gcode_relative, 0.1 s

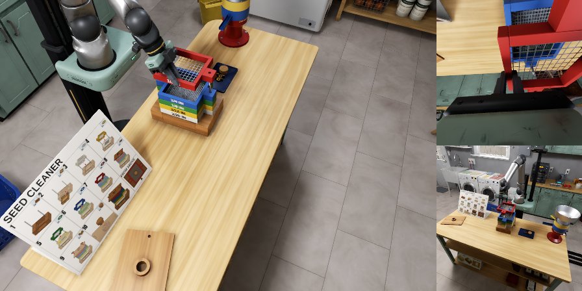R 499 -105 266, 50 1 -87, -4 100 -1, 12. Base. Camera 953 -800 1052, -22 53 -82, 91 41 1

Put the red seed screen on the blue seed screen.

G91 G1 X-0.7 Y1.3 Z-6.8 A0.0 B0.0 C0.0 S0.4
